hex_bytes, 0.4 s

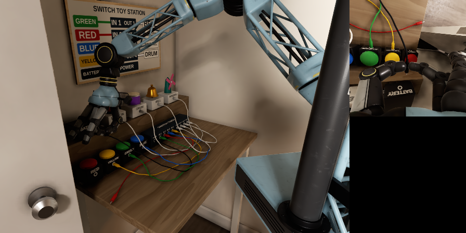R -254 349 742, -11 97 -22, -47 -25 -85, 4, tips 0 -16 158, 30 108 169, 0 11 161, -30 115 165. Base. Camera 528, 0 35 94, 100 0 0

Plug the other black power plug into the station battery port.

62378286F7DC7AB936FFF80081A7F38007DE8228007E07E08007F280B800800800
